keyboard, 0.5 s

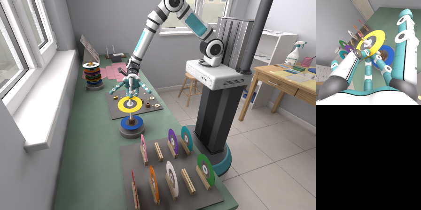R -133 416 728, 6 35 -94, 0 94 35, 0, tips 0 -4 146, 97 -31 142, 6 7 148, -6 8 148, -97 -32 142. Base. Camera 606, 1 54 84, 100 -2 0

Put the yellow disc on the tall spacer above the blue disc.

> f77 l1
